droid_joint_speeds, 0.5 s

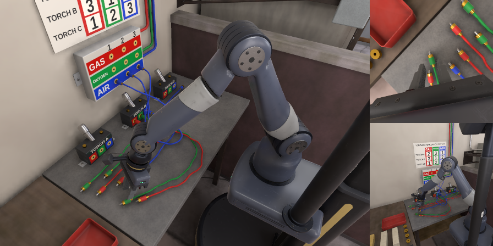R joints -41 40 92 14 30 -31, 432 357 62, 17 30 -94, 88 -48 0, 28. Torso joints 462. Base. Camera 88 620 748, 35 -63 -69, -86 -51 3

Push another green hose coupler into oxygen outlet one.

[-0.01, 0.02, 0.00, 0.02, -0.02, -0.04, 0.75, 0.000, 0.000, 0.000, 0.000]
